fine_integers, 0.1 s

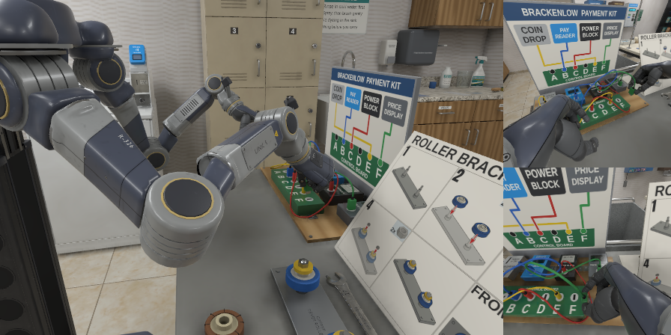R 591 -39 111, 4 61 -79, 95 -25 -15, 4, tips 6 33 124, 17 59 126, 6 45 63, -10 43 56, -22 42 51. L 503 183 143, -5 -57 -82, -100 8 0, 19, tips 16 -23 124, 15 -71 125, 7 -44 74, -10 -41 66, -21 -39 60. Base. Camera 305 -746 426, 18 92 -35, 98 -19 0
59125,-3901,11071,-20800,-15147,-5606,441,637,3264,12374,1735,5907,12559,648,4503,6264,-1028,4307,5593,-2208,4192,5094,50313,18330,14305,17873,-19369,5624,1942,1561,-2287,12389,1527,-7076,12515,657,-4382,7419,-997,-4053,6592,-2121,-3918,5979,0,0,0

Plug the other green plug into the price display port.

60194,-2119,9910,-20873,-14877,-5647,0,1137,4364,12074,1735,4807,12159,644,4475,6297,-1041,4335,5581,-2163,4176,5102,50300,18332,14315,17871,-19371,5626,1932,1618,-2294,12387,1515,-7047,12513,650,-4404,7369,-1000,-4059,6575,-2157,-3915,5914,-2,4,-2
